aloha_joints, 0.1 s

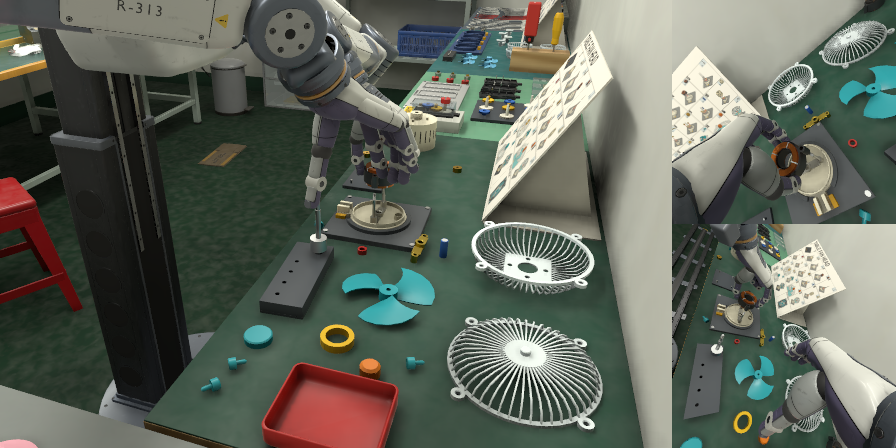R joints 108 75 -118 118 105 -44 -27, 458 -259 193, 0 -1 -100, 49 87 0, 96, tips 15 -12 123, 21 106 124, 4 106 125, -13 107 122, -28 104 102. L joints 48 20 -76 122 16 -103 80, 430 -2 103, 0 0 -100, -100 1 0, 47, tips 15 -15 124, 24 -76 126, 6 -77 126, -10 -43 56, -22 -42 51. Torso joints 731. Base. Camera 628 -820 459, -28 83 -48, 95 32 0
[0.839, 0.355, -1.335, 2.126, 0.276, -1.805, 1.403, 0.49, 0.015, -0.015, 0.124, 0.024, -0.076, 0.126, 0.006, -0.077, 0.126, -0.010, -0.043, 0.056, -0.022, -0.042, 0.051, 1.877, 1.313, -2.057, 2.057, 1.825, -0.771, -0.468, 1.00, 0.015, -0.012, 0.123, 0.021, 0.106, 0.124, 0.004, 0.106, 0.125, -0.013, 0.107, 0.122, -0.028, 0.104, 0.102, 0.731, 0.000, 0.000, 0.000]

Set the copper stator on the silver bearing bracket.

[0.831, 0.358, -1.341, 2.119, 0.264, -1.794, 1.406, 0.34, 0.017, -0.031, 0.122, 0.023, -0.068, 0.125, 0.006, -0.070, 0.124, -0.011, -0.044, 0.055, -0.021, -0.041, 0.052, 1.877, 1.313, -2.057, 2.057, 1.825, -0.771, -0.468, 1.00, 0.015, -0.012, 0.123, 0.021, 0.106, 0.124, 0.004, 0.106, 0.125, -0.013, 0.107, 0.122, -0.028, 0.104, 0.102, 0.731, 0.000, 0.000, 0.000]
